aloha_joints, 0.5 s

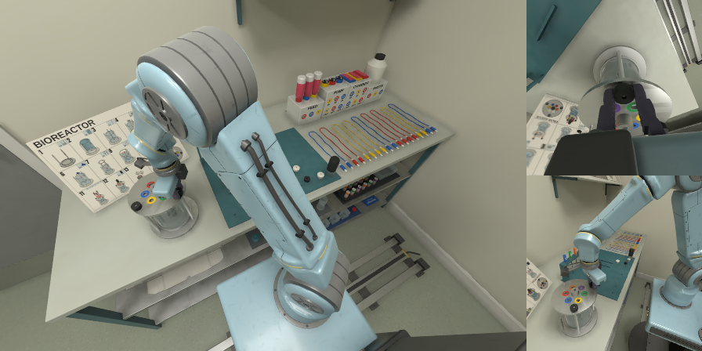R joints -36 25 -10 112 -7 51 128, 459 216 190, 0 0 -100, -88 48 0, 25. Torso joints 528. Base. Camera 8 151 710, 56 -28 -78, -45 -90 0
[-0.628, 0.434, -0.169, 1.956, -0.131, 0.883, 2.237, 0.34, 0.528, 0.000, 0.000, 0.000]

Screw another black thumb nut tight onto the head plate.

[-0.595, 0.440, -0.129, 1.943, -0.156, 0.886, 2.100, 0.50, 0.528, 0.000, 0.000, 0.000]
